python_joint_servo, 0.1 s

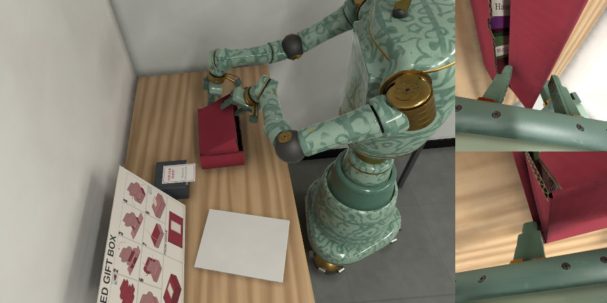R joints 55 8 -34 62 61 -103 51, 628 -135 87, 27 11 -96, -13 99 8, 0. L joints 72 10 -91 91 47 -78 24, 542 -66 124, 65 -26 -72, 76 9 65, 56. Torso joints 358. Base. Camera 414 914 1099, 10 -62 -78, -99 -6 -8
right.servo_j([0.954, 0.136, -0.586, 1.090, 1.062, -1.790, 0.887])
right.gripper.move(0.000)
left.servo_j([1.251, 0.176, -1.587, 1.584, 0.816, -1.359, 0.421])
left.gripper.move(0.056)
torso.move(0.358)
base.move(0.000, 0.000, 0.000)

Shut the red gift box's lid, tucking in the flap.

right.servo_j([0.950, 0.133, -0.592, 1.067, 1.056, -1.777, 0.875])
left.servo_j([1.228, 0.175, -1.600, 1.575, 0.762, -1.340, 0.432])
torso.move(0.357)
